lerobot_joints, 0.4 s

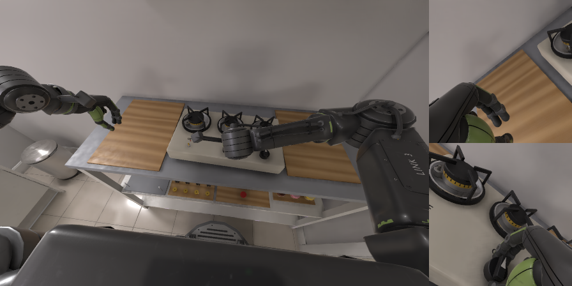R joints 86 20 -100 123 43 -94 109, 407 -10 91, 4 2 -100, 100 -7 4, 26, tips 14 26 124, 24 68 125, 5 66 124, -10 43 56, -22 42 51. L joints 87 94 -78 126 75 -67 36, 397 385 195, 0 0 -100, -100 -1 0, 16, tips 15 -31 125, 23 -62 126, 6 -62 125, -10 -40 66, -21 -39 59. Torso joints 436. Base. Camera 92 10 546, 59 6 -80, 10 -99 0
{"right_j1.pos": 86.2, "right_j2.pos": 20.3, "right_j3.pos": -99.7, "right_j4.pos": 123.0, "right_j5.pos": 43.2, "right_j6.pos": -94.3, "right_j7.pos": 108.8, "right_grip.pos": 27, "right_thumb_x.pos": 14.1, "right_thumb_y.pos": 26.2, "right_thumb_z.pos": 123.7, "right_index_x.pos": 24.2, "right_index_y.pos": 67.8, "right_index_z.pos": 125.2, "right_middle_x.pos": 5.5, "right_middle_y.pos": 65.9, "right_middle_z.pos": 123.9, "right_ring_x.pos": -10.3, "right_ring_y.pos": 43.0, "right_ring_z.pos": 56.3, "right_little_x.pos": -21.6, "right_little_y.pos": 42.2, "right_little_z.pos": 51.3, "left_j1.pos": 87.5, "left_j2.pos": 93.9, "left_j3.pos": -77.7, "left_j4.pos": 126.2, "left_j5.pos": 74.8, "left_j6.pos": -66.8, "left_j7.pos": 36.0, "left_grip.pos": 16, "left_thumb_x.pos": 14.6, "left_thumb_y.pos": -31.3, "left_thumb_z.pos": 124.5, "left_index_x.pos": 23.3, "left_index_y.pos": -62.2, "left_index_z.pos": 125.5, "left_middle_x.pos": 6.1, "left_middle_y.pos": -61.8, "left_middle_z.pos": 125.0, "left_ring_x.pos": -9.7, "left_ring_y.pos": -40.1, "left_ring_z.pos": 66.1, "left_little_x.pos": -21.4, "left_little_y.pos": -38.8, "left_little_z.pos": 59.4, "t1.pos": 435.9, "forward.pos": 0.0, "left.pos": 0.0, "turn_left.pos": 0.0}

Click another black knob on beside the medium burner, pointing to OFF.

{"right_j1.pos": 86.6, "right_j2.pos": 20.3, "right_j3.pos": -99.1, "right_j4.pos": 123.3, "right_j5.pos": 44.3, "right_j6.pos": -94.9, "right_j7.pos": 108.5, "right_grip.pos": 12, "right_thumb_x.pos": 17.4, "right_thumb_y.pos": 52.2, "right_thumb_z.pos": 115.3, "right_index_x.pos": 22.2, "right_index_y.pos": 54.7, "right_index_z.pos": 121.2, "right_middle_x.pos": 5.2, "right_middle_y.pos": 55.1, "right_middle_z.pos": 120.1, "right_ring_x.pos": -10.7, "right_ring_y.pos": 42.3, "right_ring_z.pos": 55.9, "right_little_x.pos": -21.1, "right_little_y.pos": 42.1, "right_little_z.pos": 51.5, "left_j1.pos": 87.5, "left_j2.pos": 93.9, "left_j3.pos": -77.6, "left_j4.pos": 126.3, "left_j5.pos": 74.8, "left_j6.pos": -67.0, "left_j7.pos": 36.0, "left_grip.pos": 16, "left_thumb_x.pos": 14.7, "left_thumb_y.pos": -31.3, "left_thumb_z.pos": 124.5, "left_index_x.pos": 23.3, "left_index_y.pos": -62.1, "left_index_z.pos": 125.6, "left_middle_x.pos": 6.1, "left_middle_y.pos": -61.8, "left_middle_z.pos": 124.9, "left_ring_x.pos": -9.8, "left_ring_y.pos": -40.2, "left_ring_z.pos": 65.6, "left_little_x.pos": -21.3, "left_little_y.pos": -38.8, "left_little_z.pos": 59.4, "t1.pos": 435.6, "forward.pos": 0.0, "left.pos": -0.2, "turn_left.pos": 0.0}
